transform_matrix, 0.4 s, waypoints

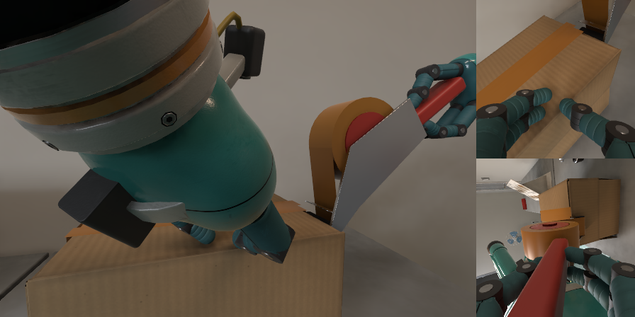R 363 -428 321, 20 88 -42, -15 -40 -90, 16, tips 0 -16 146, 12 16 145, -12 17 145. L 357 -126 211, 58 -51 -64, -79 -55 -28, 11, tips 0 13 145, 12 -12 147, -12 -19 148. Base. Camera 188 -44 289, 88 -47 -9, -47 -88 0
right matrix: 0.967 -0.150 0.204 0.363 -0.248 -0.400 0.882 -0.428 -0.050 -0.904 -0.424 0.321; gripper: 0.016; thumb: 0.000 -0.016 0.146; index: 0.012 0.016 0.145; middle: -0.012 0.017 0.145
left matrix: 0.209 -0.786 0.582 0.357 -0.665 -0.550 -0.505 -0.126 0.717 -0.281 -0.637 0.211; gripper: 0.011; thumb: 0.000 0.013 0.145; index: 0.012 -0.012 0.147; middle: -0.012 -0.019 0.148
base: 0.000 0.000 0.000

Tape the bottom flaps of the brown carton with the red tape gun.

right matrix: 0.969 -0.143 0.202 0.365 -0.241 -0.366 0.899 -0.421 -0.055 -0.920 -0.389 0.324; gripper: 0.000; thumb: 0.000 0.015 0.128; index: 0.012 -0.007 0.135; middle: -0.012 -0.009 0.133
left matrix: 0.226 -0.791 0.568 0.358 -0.665 -0.552 -0.504 -0.124 0.712 -0.264 -0.651 0.203; gripper: 0.000; index: 0.012 -0.012 0.146; middle: -0.012 -0.007 0.145
